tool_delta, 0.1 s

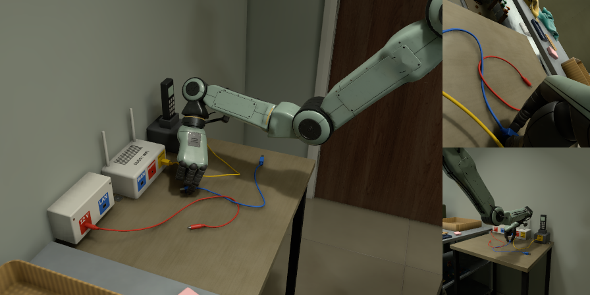R -89 807 1082, -25 97 -3, 13 0 -99, 0, tips 18 43 149, 22 68 151, 8 54 75, -13 52 67. Base. Camera 1608, 0 53 85, 100 0 0

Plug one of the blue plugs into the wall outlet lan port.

R500500500500500500500t499501500i501500500m500500501r500500501 B500500500
